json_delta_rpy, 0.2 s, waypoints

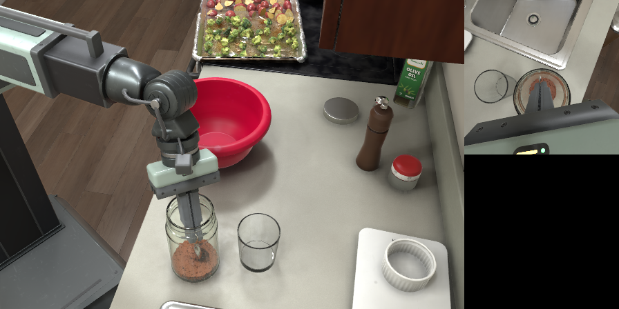R 707 153 113, 33 -19 -92, -35 -93 7, 2. Camera 1102 -145 821, -49 49 -72, 71 70 0

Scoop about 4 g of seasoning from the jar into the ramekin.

{"arm": {"position": {"x": -3.0, "y": -5.7, "z": -3.6}, "rotation": {"roll": -6.5, "pitch": 7.8, "yaw": -0.3}, "grip": 0.00}}
